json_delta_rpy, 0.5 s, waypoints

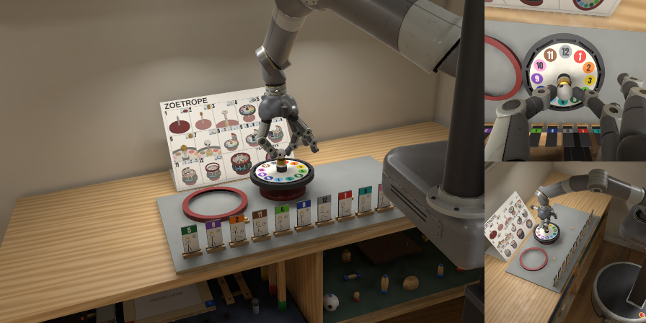R 649 241 906, 1 -4 -100, 13 -99 4, 23, tips 0 -25 175, 30 97 176, 0 21 177, -30 96 176. Base. Camera -548 529 1414, 91 -13 -40, -17 -98 -7

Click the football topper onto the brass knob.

{"arm": {"position": {"x": -0.8, "y": -0.1, "z": -9.8}, "grip": 0.05, "thumb": {"thumb_x": 0.0, "thumb_y": 32.7, "thumb_z": -15.9}, "index": {"index_x": 0.0, "index_y": -1.4, "index_z": 0.8}, "middle": {"middle_x": 0.0, "middle_y": -48.0, "middle_z": -28.2}, "ring": {"ring_x": 0.0, "ring_y": -1.0, "ring_z": 0.0}}, "base": {"forward": -0.1, "left": 0.0, "turn_left": 0.0}}
